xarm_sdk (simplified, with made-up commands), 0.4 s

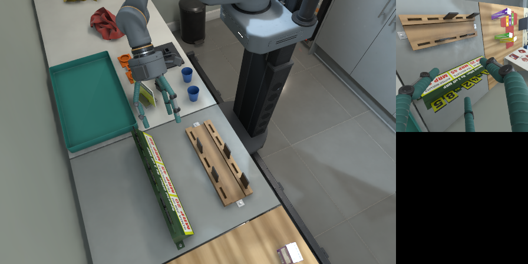R 535 305 1057, 2 60 -80, -51 69 51, 104. Camera 632 765 1722, -22 -48 -85, -91 42 0
arm.set_servo_cartesian([535.2, 304.6, 1057.0, 147.2, 18.4, -155.3])
arm.set_gripper_position(689)

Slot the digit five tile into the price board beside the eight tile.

arm.set_servo_cartesian([530.7, 306.7, 1058.0, 147.0, 18.2, -155.4])
arm.set_gripper_position(848)
